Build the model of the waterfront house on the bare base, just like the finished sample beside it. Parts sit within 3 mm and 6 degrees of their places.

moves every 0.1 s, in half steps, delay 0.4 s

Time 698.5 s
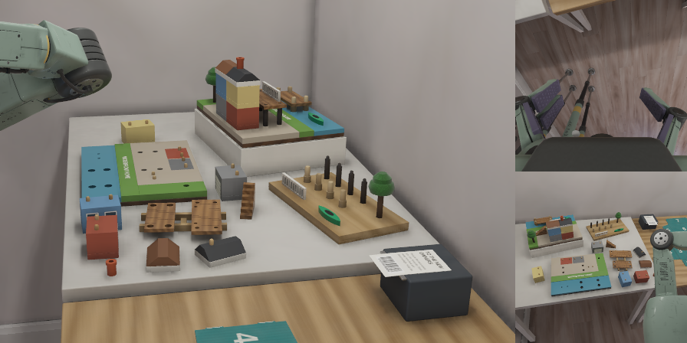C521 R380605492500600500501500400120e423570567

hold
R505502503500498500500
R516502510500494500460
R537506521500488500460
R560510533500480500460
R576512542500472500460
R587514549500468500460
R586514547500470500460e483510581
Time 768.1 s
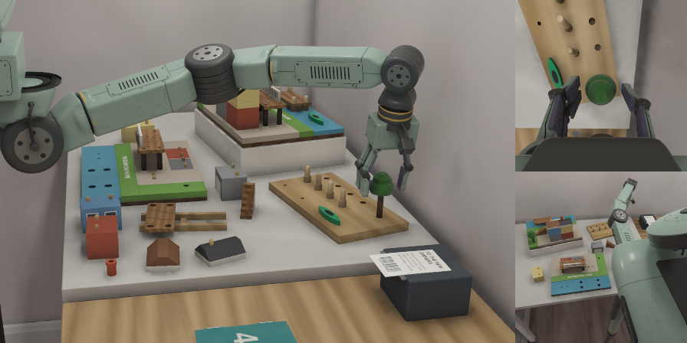C521 R560636601495598520598500521069e477585614

hold
hold
hold
hold
hold
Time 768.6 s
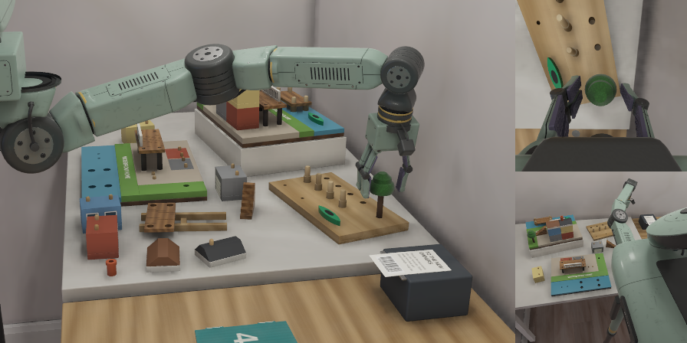C521 R560636601495598520598500521058e477585614

R500500500500500500493
R500494500500500500504
R500482500
R496462501
R488446505
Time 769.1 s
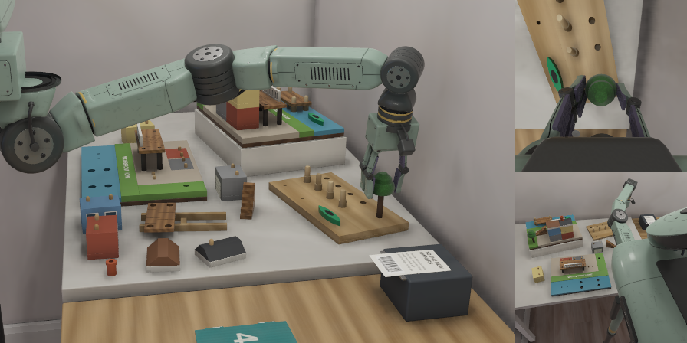C521 R560636601495598520598500521049e477585614

R471446512e475460527
R445460522
R421478528
R404488536
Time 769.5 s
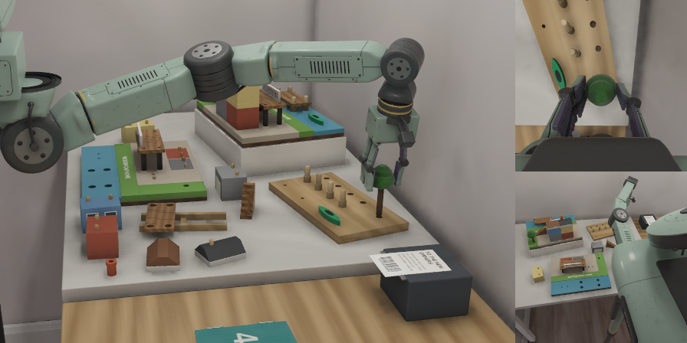C521 R559629601496598520598500521049e476582614

R395494538
R395494538
R395494538
R395494538
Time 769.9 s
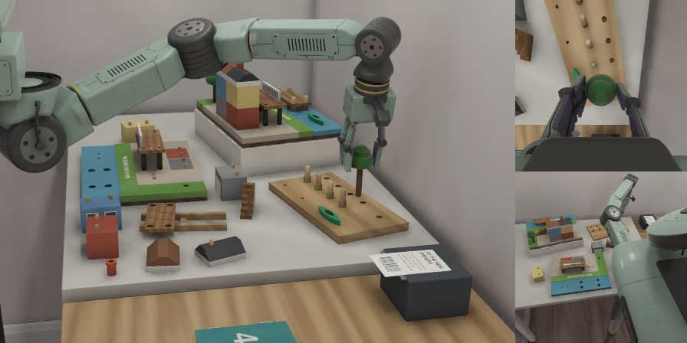C521 R544623607497598521598499521049e464573630

R397494537e423506570
R398494538e420514567
R398494541e414504556
R396494539e409498547
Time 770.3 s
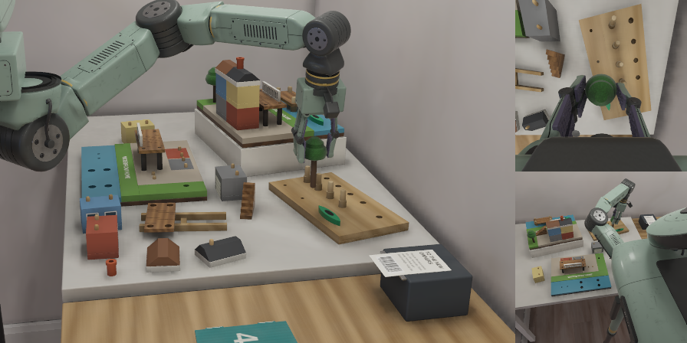C521 R522622614497598520598499521049e446568647

R397494537
R395494538
R396494539
R396494539
